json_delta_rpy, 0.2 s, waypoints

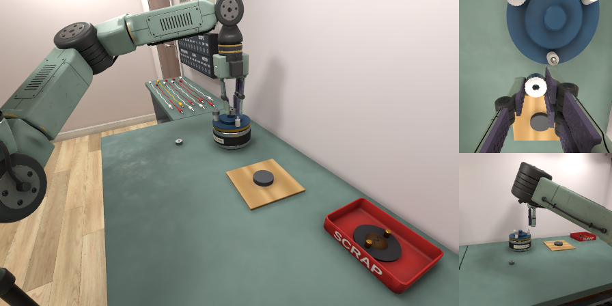R 763 -14 161, 0 0 -100, 92 -39 0, 23. Base. Camera 319 -465 403, 58 61 -54, 71 -70 -4

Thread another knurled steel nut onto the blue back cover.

{"arm": {"position": {"x": 20.2, "y": 6.1, "z": -1.0}, "rotation": {"roll": 0.2, "pitch": -0.2, "yaw": 24.6}, "grip": 0.15}, "base": {"forward": -0.1, "left": 0.0, "turn_left": 0.0}}
